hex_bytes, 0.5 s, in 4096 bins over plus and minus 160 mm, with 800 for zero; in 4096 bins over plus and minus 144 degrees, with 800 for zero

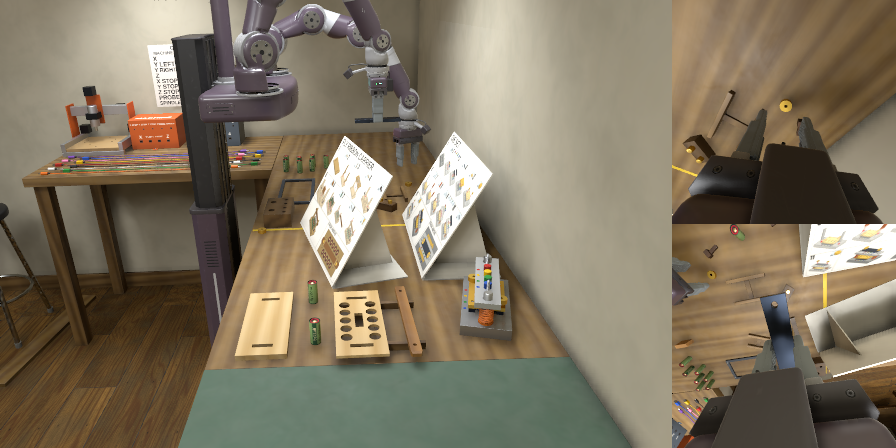R 117 327 1623, 0 100 1, 2 1 -100, 28. L 238 535 1841, -1 100 0, 91 1 42, 47. Base. Camera 1488, -1 39 92, 100 3 0

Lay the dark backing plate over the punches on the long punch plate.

7FF7FC7FA800800800D4A7C3804A257FF8017F47EB800800800
